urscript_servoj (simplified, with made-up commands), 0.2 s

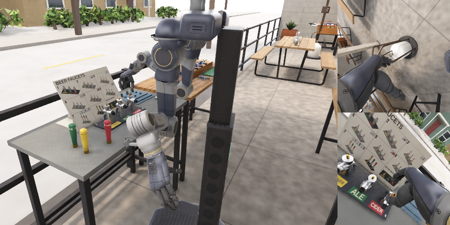R joints 36 17 -29 105 9 -82 0, 497 -261 171, 0 0 -100, 100 -6 0, 48, tips 15 15 124, 24 78 126, 7 79 125, -10 40 66, -21 39 60. L joints -3 2 94 114 -32 -99 -28, -29 462 138, -58 -43 -69, 5 -87 49, 96, tips 15 12 123, 21 -106 124, 4 -106 125, -13 -107 122, -28 -104 102. Torso joints 736. Base. Camera -182 1053 682, 27 -87 -42, -95 -30 3
right: servoj([0.6311, 0.2882, -0.5110, 1.8389, 0.1606, -1.4362, 0.0075])
right: rq_move(127)
right: set_thumb([0.015, 0.015, 0.124])
right: set_index([0.024, 0.078, 0.126])
right: set_middle([0.007, 0.079, 0.125])
right: set_ring([-0.010, 0.040, 0.066])
right: set_little([-0.021, 0.039, 0.060])
left: servoj([-0.0520, 0.0409, 1.6331, 1.9897, -0.5644, -1.7361, -0.4938])
left: rq_move(0)
left: set_thumb([0.015, 0.012, 0.123])
left: set_index([0.021, -0.106, 0.124])
left: set_middle([0.004, -0.106, 0.125])
left: set_ring([-0.013, -0.107, 0.122])
left: set_little([-0.028, -0.104, 0.102])
set_torso([0.736])
set_base([0.000, 0.000, 0.0000])

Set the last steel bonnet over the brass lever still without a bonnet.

right: servoj([0.7551, 0.2729, -0.4389, 1.8217, 0.2950, -1.4367, -0.2321])
right: rq_move(129)
right: set_thumb([0.015, 0.016, 0.125])
right: set_index([0.024, 0.078, 0.125])
right: set_middle([0.007, 0.078, 0.126])
left: servoj([-0.0527, 0.0411, 1.6323, 1.9897, -0.5652, -1.7363, -0.4931])
set_base([0.000, 0.000, 0.0001])
